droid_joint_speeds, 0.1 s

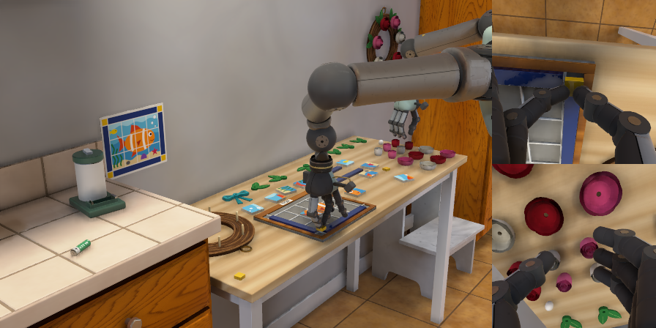R joints 100 33 -126 61 -66 22 39, 654 -361 826, 1 1 -100, 15 99 1, 39, tips 0 -29 145, 23 27 146, 0 27 146, -23 27 146. L joints 93 68 -115 114 -69 -8 53, 424 362 766, 0 -1 -100, -14 99 -1, 2, tips 0 8 144, 23 -84 143, 0 -12 146, -23 -88 140. Torso joints 672. Base. Camera -526 1436 1410, 72 -62 -32, -66 -75 -3

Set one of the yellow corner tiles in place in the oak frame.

[0.00, 0.00, 0.00, 0.00, 0.00, 0.00, 0.00, 0.69, 0.000, 0.000, 0.000, 0.000, 0.000, 0.000, 0.000, 0.000, 0.000, 0.000, 0.000, 0.000, -0.06, -0.03, -0.01, -0.04, 0.06, -0.03, -0.02, 1.00, 0.000, 0.000, 0.000, 0.000, 0.000, 0.000, 0.000, 0.000, 0.000, 0.000, 0.000, 0.000, 0.000, 0.000, 0.000, 0.00]
